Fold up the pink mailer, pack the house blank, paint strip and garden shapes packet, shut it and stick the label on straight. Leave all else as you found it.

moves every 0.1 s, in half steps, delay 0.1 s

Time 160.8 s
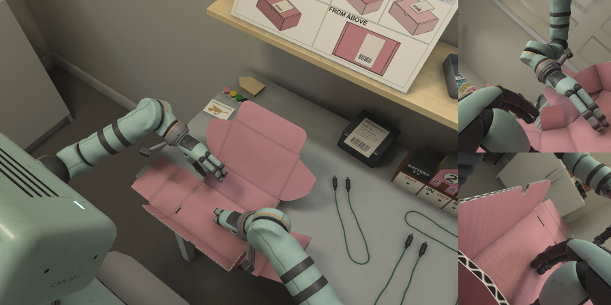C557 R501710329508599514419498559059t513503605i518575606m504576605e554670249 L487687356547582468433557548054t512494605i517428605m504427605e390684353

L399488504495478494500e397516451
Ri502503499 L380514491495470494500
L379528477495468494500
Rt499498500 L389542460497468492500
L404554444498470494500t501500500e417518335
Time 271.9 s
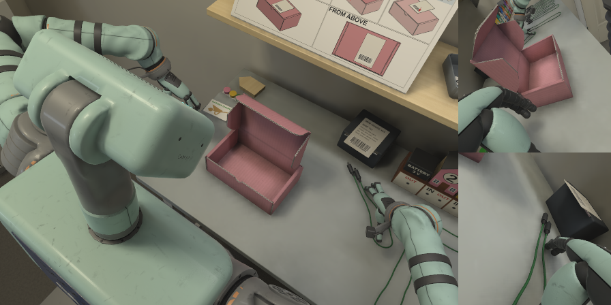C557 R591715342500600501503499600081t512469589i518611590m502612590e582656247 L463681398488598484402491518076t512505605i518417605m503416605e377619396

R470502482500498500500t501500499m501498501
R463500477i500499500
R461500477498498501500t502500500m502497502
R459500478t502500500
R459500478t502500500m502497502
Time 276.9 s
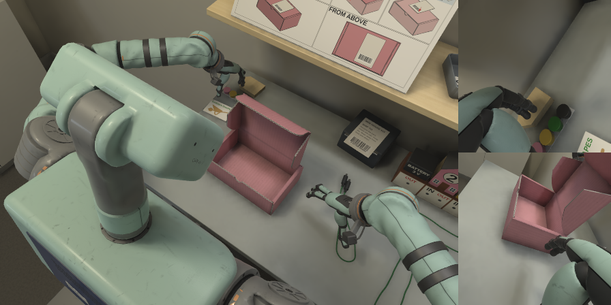C557 R554692328487598484459510591081t513469589i518610590m503610591e587638244 L502699441498600496426496433072t512503604i517418606m503418605e414649408

L542508534509472496500
hold
hold
hold
L498498501
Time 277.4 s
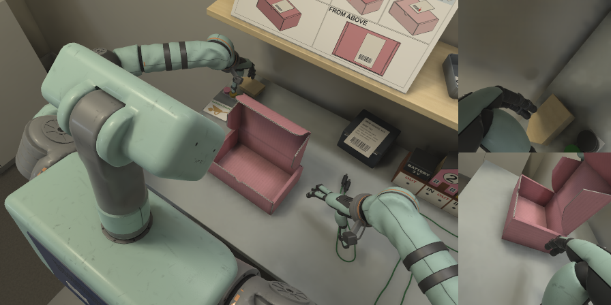C557 R554692327487598484459510591081t513469589i518610590m503610591e587638244 L508700445500600500435500424072t512503604i517418606m503418605e421651407

hold
L506502508
L517508523
L525514534
L527516537
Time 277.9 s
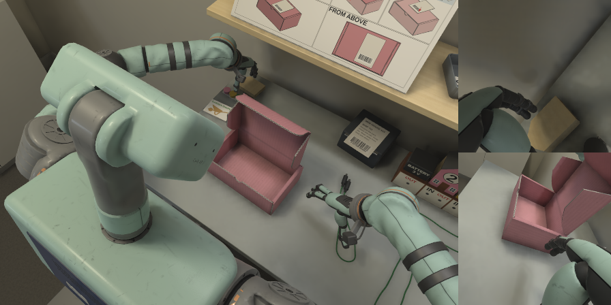C557 R554692328487598484459510591081t513469589i518610590m503610591e587638244 L511703451500600500435500424072t512503604i517418606m503418605e426652407

L521518529501502502500
L509526513
L501528502502500499500
L496522498
L496512498t500494500i500503500m500505500
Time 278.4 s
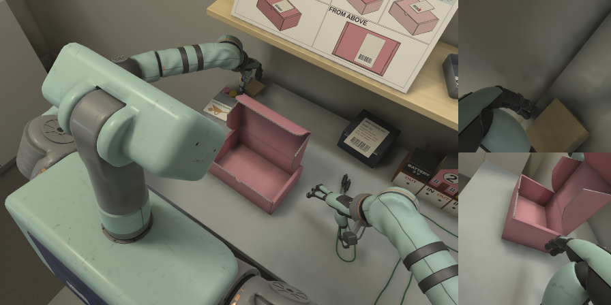C557 R554692328487598484459510591081t513469589i518610590m503610591e587638244 L514710455499600500434500425072t512503604i517418606m503418605e432655405

L497504500
L499500498t500494500i500503500m500505500
Lt500495500i500503500m500505500
Lt500495500i500503500m500505500
Lt500495500i500503500m500505500
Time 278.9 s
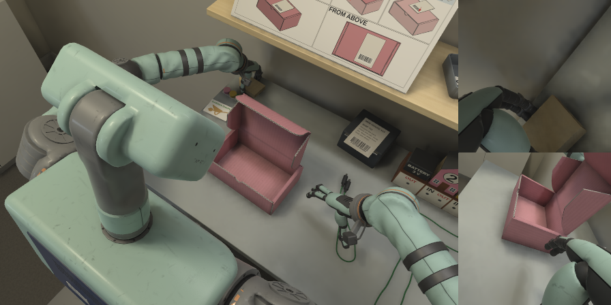C557 R554692328487598484459510591081t513469589i518610590m503610591e587638244 L514711455500600500434500425058t513495604i517423606m504425605e433655405

Lt500495500i500503500m500505500
Lt500500501i500503500m500501500
L497492500t500501500i500503500
L497482500i500503500
L495468494t500502500i500503500
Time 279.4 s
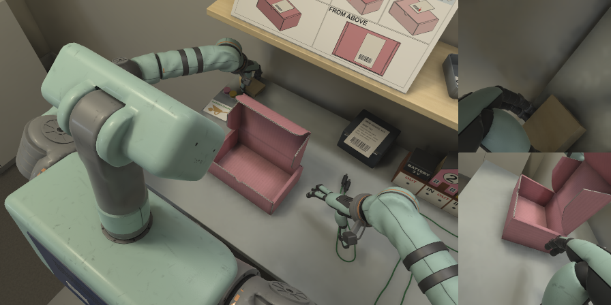C557 R554692328487598484459510591081t513469589i518610590m503610591e587638244 L514709455500600500434500425055t513495605i517427606m504427605e432655405

L488452484t500501500i500503500
L485454483t500496500i501500500m500501500
L490474490t501487500i500505500m500504500
Lt501479498i500510499m500507499
Lt501477496i500514498m500509498
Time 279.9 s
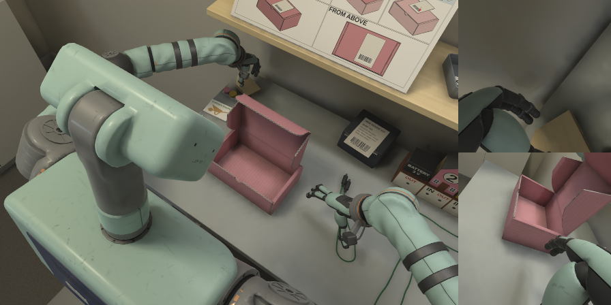C557 R554692327487598484459510591081t513469589i518610590m503610591e587638244 L512702452500600500434500425040t513485605i518433606m504431605e428652407

Lt499502500i500501500m500503500
Lt499504501i500502500m500504501
Lt499503502i500503501m500503501
Li500504500m500504500
Lt500496500i500505500m500505500
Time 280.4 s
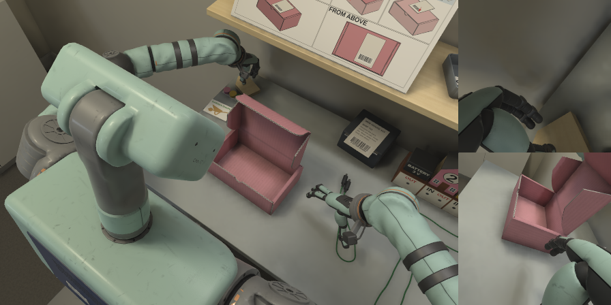C557 R554692328487598484459510591081t513469589i518610590m503610591e587638244 L512702452500600500434500425027t513479605i518441605m504438605e428652407

Lt500495500i500505500m500505500
Li500505500m500505500
Lt500496500i500505500m500505500
Lt500496500i500505500m500505500
Lt500496500i500505500m500505500
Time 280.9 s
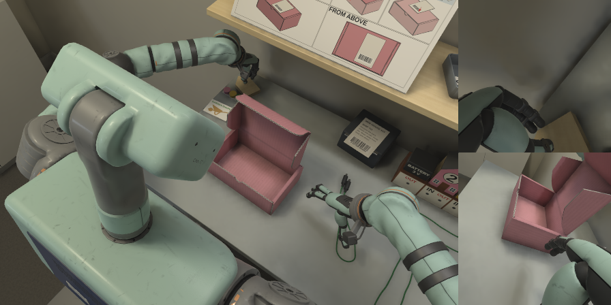C557 R554692328487598484459510591081t513469589i518610590m503610591e587638244 L512702452500600500434500425014t513474605i518448605m504445605e428652407

Lt500496500i500505500m500505500
Lt500495500i500506500m500505500
Lt500495500i500506500m500505500
Lt500495500i500506500m500505500
Lt500499500i500501500m499500500
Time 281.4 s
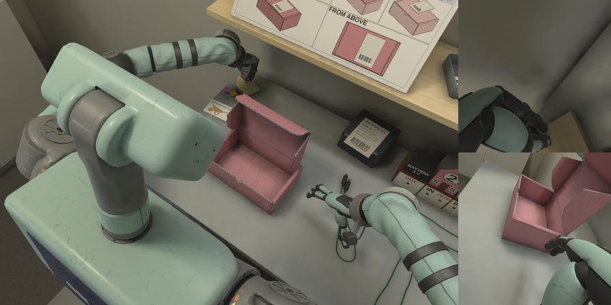C557 R554692328487598484459510591081t513469589i518610590m503610591e587638244 L512702452500600500434500425000t513467605i518456606m504453605e428652407

L497498500500504500500t500509500i500490500m500493500
L496500501500510500500t500514500i500488500m500487500
L497502502500512500500t500518500i500480500m500486500
L497502502500512500500t500519500i500479499m500484500
L496500501500512500500t500519499i500478499m500482500
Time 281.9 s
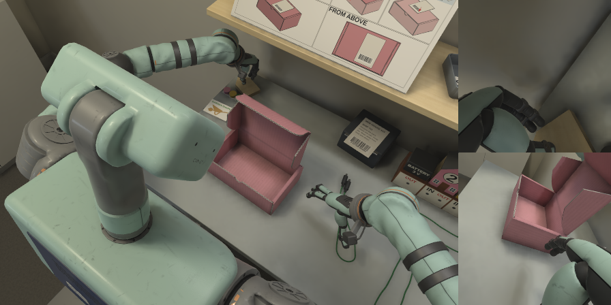C557 R554692328487598484459510591081t513469589i518610590m503610591e587638244 L512703453499600500428499430034t513484605i518438606m503438605e428652407

L496500501502514499500t500516499i500484499m500484500
L495500504500514500500m500489500
L495500504500512500500t500505500i500496500
L496502501499512498500
L496502501500512500500
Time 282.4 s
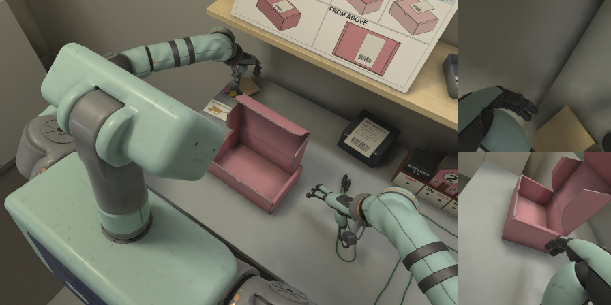C557 R554692328487598484459510591081t513469589i518610590m503610591e587638244 L511704454500600500420500440066t513500604i518422605m503421606e427653406

L498502501500508500500
L499504498
L498506497
L496506498
L497510500
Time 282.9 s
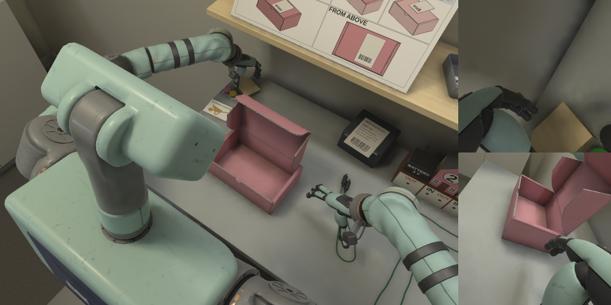C557 R554692328487598484459510591081t513469589i518610590m503610591e587638244 L511706454500600500418500443066t513500604i518421605m503421605e427654406

L499516498
L499518498
L499514498t500498500i500502500m500501500
L499508498t500495500i500505500m500505500
L496504498t500495500
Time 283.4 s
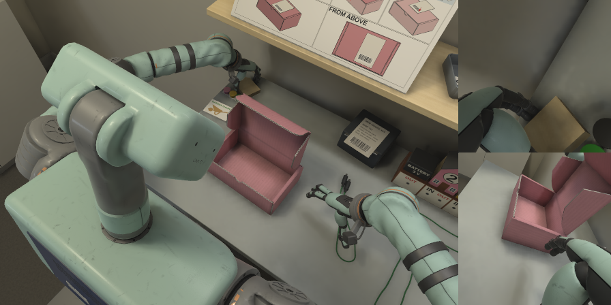C557 R554692328487598484459510591081t513469589i518610590m503610591e587638244 L511710454500600500418500443062t513498604i518423605m503423605e428656405

Lt500495500i500505500m500505500
Lt500495500i500505500m500505500
L499498498t500495500i500505500m500505500
Lt500501500i500499500m500505500
Lt500498500i500501500m500501500
Lt500489500i500507500m500503500
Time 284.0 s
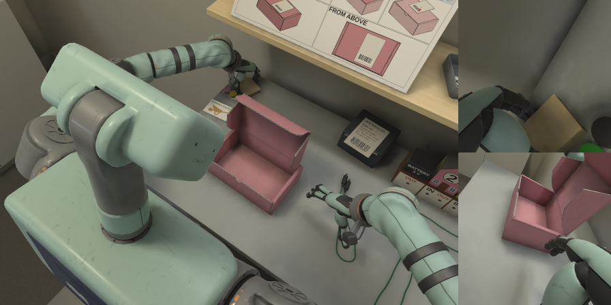C557 R554692328487598484459510591081t513469589i518610590m503610591e587638244 L511711454500600500418500443054t513494604i518428605m503428605e428656405

L497490500t501479498i500513499m500505499
L496480498t501476497i500515499m500507499
L493462490m500508499
L487446482i499516498m501509499
L487458485
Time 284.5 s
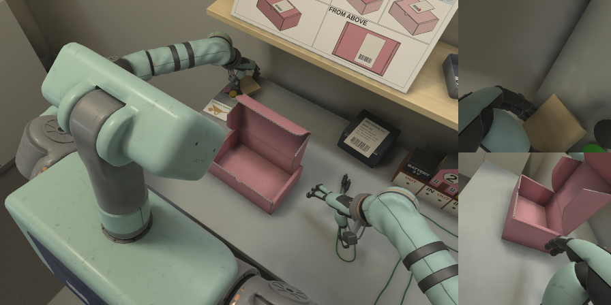C557 R554692328487598484459510591081t513469589i518610590m503610591e587638244 L510705453500600500418500443051t513492605i518429606m503428605e425653406

L492482493
hold
hold
L468484466496514501500t502476496e461488504
L438472432494528502500e420480506
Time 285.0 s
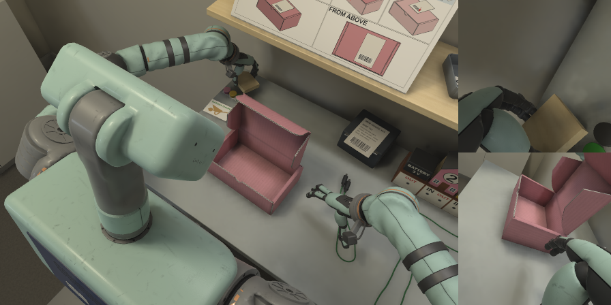C557 R554692328487598484459510591081t513469589i518610590m503610591e587638244 L509702451500600499417499444050t513493605i518430605m504429605e420651407

L424470419491534501500
L425472421490534503500
L429470420490534503500
L431470419488534504500
L434470417489534505500
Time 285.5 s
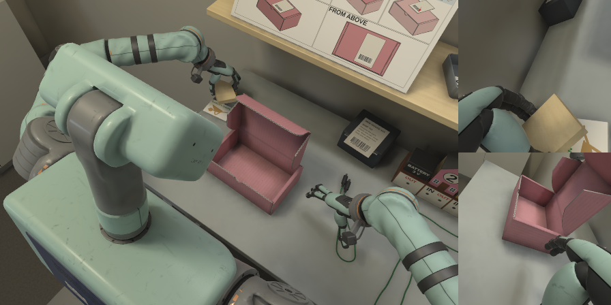C557 R554692328487598484459510591081t513469589i518610590m503610591e587638244 L489694429497600493404495472050t513492605i518430605m504429605e397645405

L435470414491534504500
L435470414490534503500
L441470412488532504500
L466478403490528503500
L490486395492524503500
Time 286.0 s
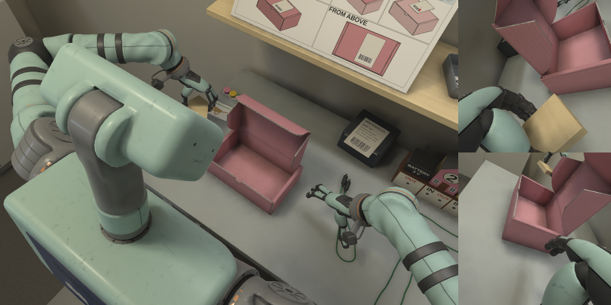C557 R554692328487598484459510591081t513469589i518610590m503610591e587638244 L474687405491599487400491503050t513492605i518430605m504429605e383636401

L506488394492520503500
L518490395492518503500
L544492408
L569496425498498501500
L577498439501484502500
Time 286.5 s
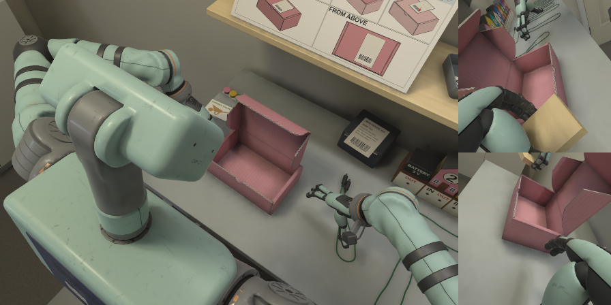C557 R554692328487598484459510591081t513469589i518610590m503610591e587638244 L481685379486598484402489517050t513492605i518430605m504429605e395641405

L572498450503472500500
L563498461506458501500
L555500470510448503500
L551500475511444505500
L555502477511444502500
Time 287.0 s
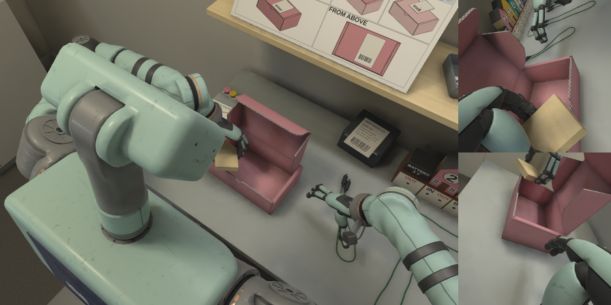C557 R554692328487598484459510591081t513469589i518610590m503610591e587638244 L499686368488598485403485481050t513492605i518430605m504429605e421642409

L562506480513446498500
L567512480515448494500
L572514480517448490500
L570522481519450489500
L545554490514458492500e574534458
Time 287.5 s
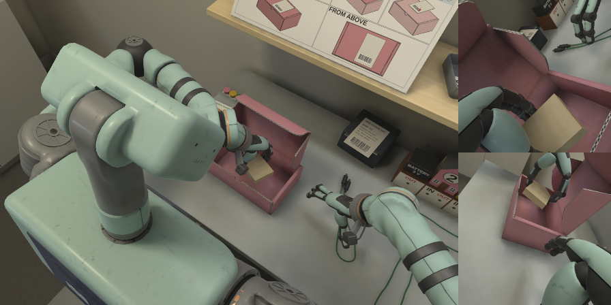C557 R554692328487598484459510591081t513469589i518610590m503610591e587638244 L518690364497600496424495435050t513492605i518430605m504429605e452640402

L514584499505468496500
L500580503500482497500
L496558501
L496536501
L497520500t502482498i500511499m499506499
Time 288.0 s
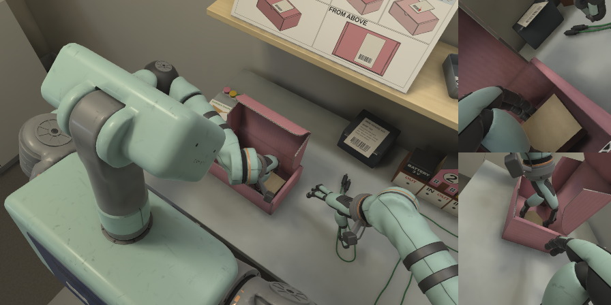C557 R554692328487598484459510591081t513469589i518610590m503610591e587638244 L522708363500600500439500421050t513492605i518430605m504429605e456652397

Lt501494500i500504500m500502500
L497496500t500501500i500499500m500499500
Lt499501500i500499500m501499500
Lt499501500i500498500m500498500
Lt500502500i500498500m500497500
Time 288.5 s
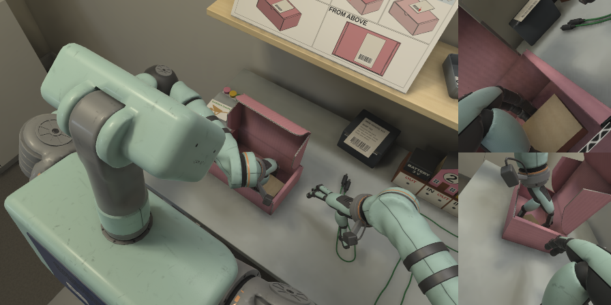C557 R554692327487598484459510591081t513469589i518610590m503610591e587638244 L522710363500600500438500421054t513495605i518428605m504427605e456653397

Lt500506500i500494500m500494500
Lt500507500i500493500m500494500
Lt500505500
L496496498t500502500
hold
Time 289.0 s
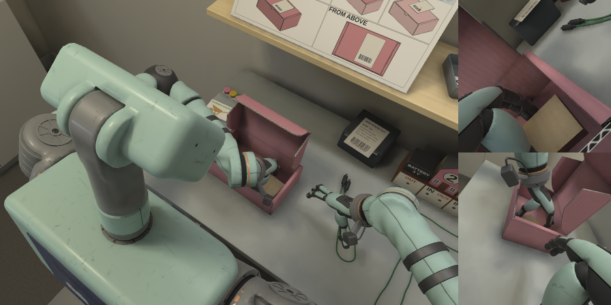C557 R554692327487598484459510591081t513469589i518610590m503610591e587638244 L522709363500600500438500421068t513502605i518421606m504421605e456653397

L496496501
hold
L497496500
hold
L499472498500504500500
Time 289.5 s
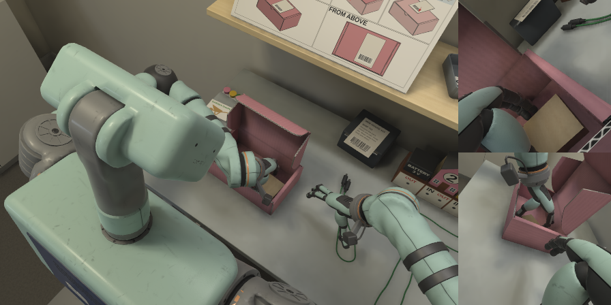C557 R554692327487598484459510591081t513469589i518610590m503610591e587638244 L522709363500600500438500421068t513502605i518420605m504420605e456653397

L496430498500510500500
L487408499498518501500t500495500i500505500m500505500
L477412502495526504500t500490500i500511500m500511500
L458434506489534505500t500489500i500511500m500512500
L437458512484542509500t500489500i500510500m500510500
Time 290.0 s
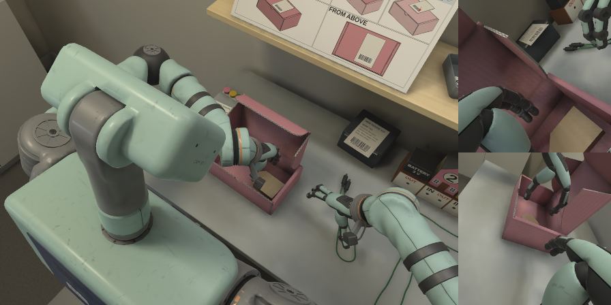C557 R554692327487598484459510591081t513469589i518610590m503610591e587638244 L517690364498600496424496435051t513494605i518429606m504429606e448641404

L426476517483548510500t500497500i500505500
L428484520483550507500t500497500i500504500
L435488520487552502500t500501500i500501500
L441492521489554498500t500495499i500504499m500503499
L444494521489554495500t500499500i500501500m500501500
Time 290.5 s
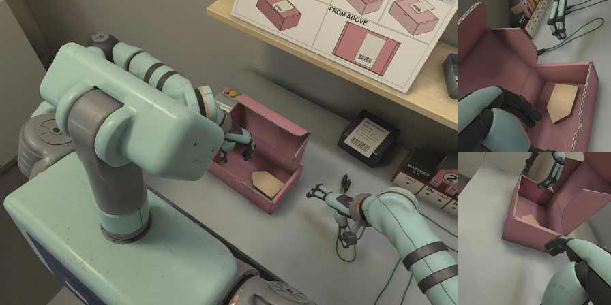C557 R554692328487598484459510591081t513469589i518610590m503610591e587638244 L499685368489598486403486480040t513488605i518436605m504435605e418641409

L444494521489554495500t500496500i500503500m500502500
L440496529492546496500t500499500i500499500m500499500
L432498542495530496500
L424498555497518500500i500498500
L420498563498510501500
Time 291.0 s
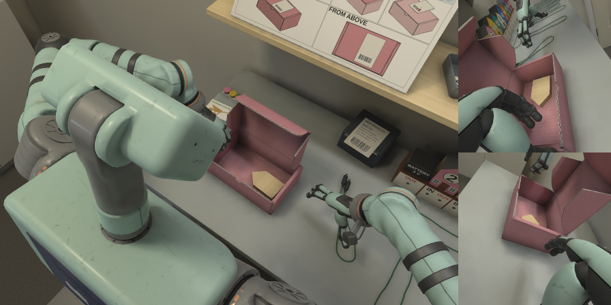C557 R554692328487598484459510591081t513469589i518610590m503610591e587638244 L481685378488598484402490515037t513486604i518436605m504435605e393637405

L437500573500498500500
L469504590504484499500
L492508600506474501500
L501510603508470501500
L514514594510464500500
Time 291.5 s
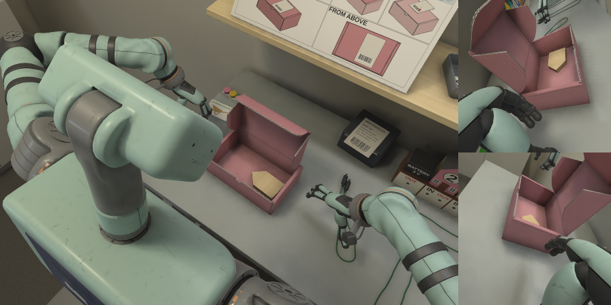C557 R554692328487598484459510591081t513469589i518610590m503610591e587638244 L473686403490598485400490500037t513486604i518436605m504435605e382633400

L533522575512454499500
L544528564513448498500
L548532559513446498500
L551530557513444498500
L557524550513444498500
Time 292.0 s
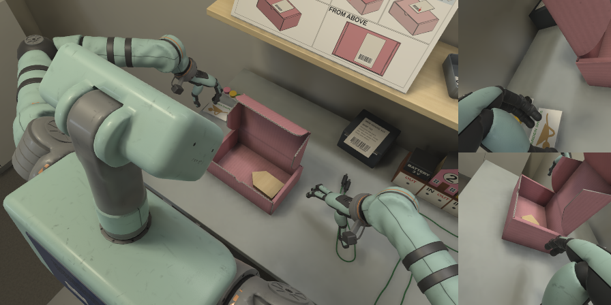C557 R554692328487598484459510591081t513469589i518610590m503610591e587638244 L484695423497600491412493453037t513486604i518436605m504435605e392640404

L561522547513446498500
L561520547515446497500
L548514532512458496500
L524504512508478497500
L506498501504494499500
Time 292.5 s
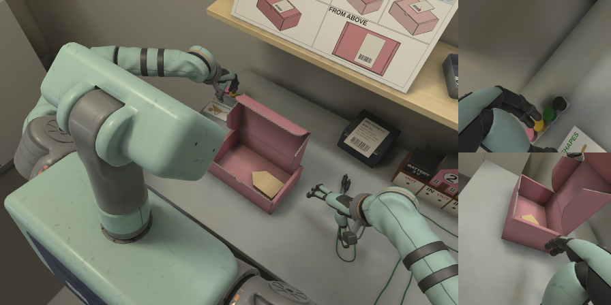C557 R554692328487598484459510591081t513469589i518610590m503610591e587638244 L496700433500600499437499422037t513486604i518436605m504435605e407648407

L500496497
hold
hold
hold
L502498499
hold
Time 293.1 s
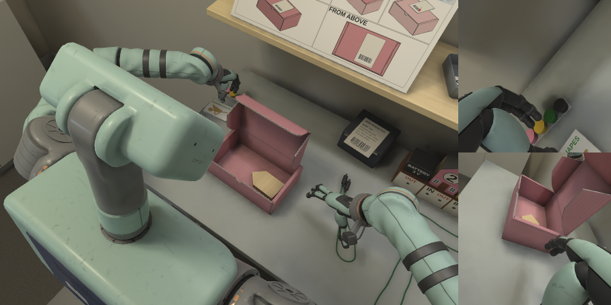C557 R554692328487598484459510591081t513469589i518610590m503610591e587638244 L497700433500600500437500422037t513486604i518436605m504435605e408649407

hold
hold
L520504507
L542512514
L550516518500502500500
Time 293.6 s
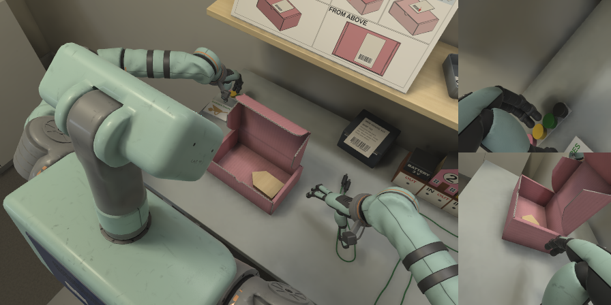C557 R554692328487598484459510591081t513469589i518610590m503610591e587638244 L501702435500600500437500422037t513486604i518436605m504435605e413650407

L546518516
L528522507
L508528501
L499524498
L496516498t500497500i500503500m500503500
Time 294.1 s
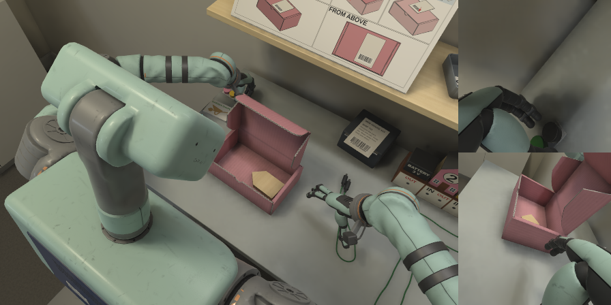C557 R554692328487598484459510591081t513469589i518610590m503610591e587638244 L508709437500600500436500423037t513486604i518436605m504435605e420655406

L497510500t500495500i500505500m500505500
Li500505500
Lt500496500i500505500m500505500
Lt500496500i500505500m500505500
Lt500496500i500505500m500505500
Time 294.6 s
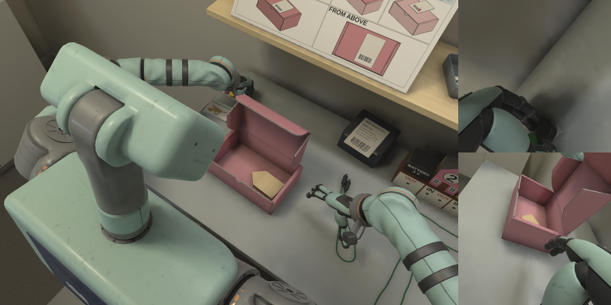C557 R554692328487598484459510591081t513469589i518610590m503610591e587638244 L508710437500600500436500423025t513480604i518442605m504442605e420656406

Lt500496500i500505500m500505500
Lt499496500i500505500m500505500
Lt499496500i500505500m500505500
Lt500501500i500500499m500505500
Lt500497499i500502499m500500499
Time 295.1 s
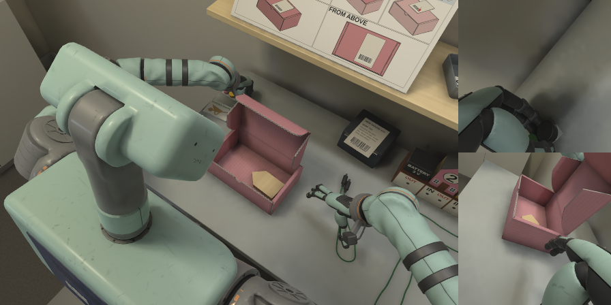C557 R554692328487598484459510591081t513469589i518610590m503610591e587638244 L508710437500600500436500423017t512478605i518447606m504449606e420656406

L497488500t501492498i499505499m500500499
L496476498t501488497i499507498m500501499
L490460490
L485448483t501495499i500505499m500501500
L489462485t501495499i500506499
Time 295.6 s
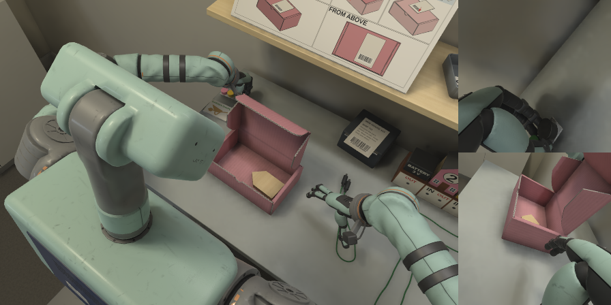C557 R554692328487598484459510591081t513469589i518610590m503610591e587638244 L507703436500600500436500423013t512475604i517448605m504449605e418652407

Lt501493498
Lt501494498i500506498
Lt501493498i500507498m500502499
L492494496498504501500
L463478477497522502500
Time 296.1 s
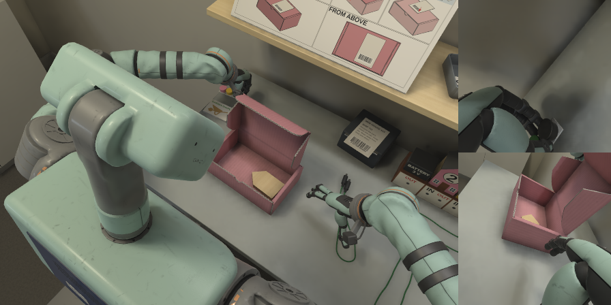C557 R554692328487598484459510591081t513469589i518610590m503610591e587638244 L506701435499600500435499424013t513475604i518448606m504449605e417651407

L433460460492542503500
L421452449491552504500t501491499
L420454445491554504500t501490498i499508498
L425458438490554503500t501489497i499508497m500503499
L431464429488552504500
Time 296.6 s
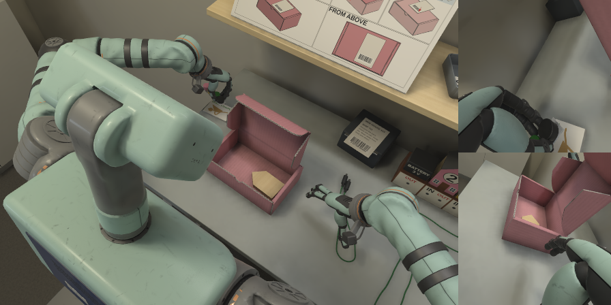C557 R554692328487598484459510591081t513469589i518610590m503610591e587638244 L487691421495600494409493460013t512475604i518448606m504450605e394640405

L435464424485552503500
L438466422485550503500
L453472413487544502500
L469480404488536501500
L480484398490532500500
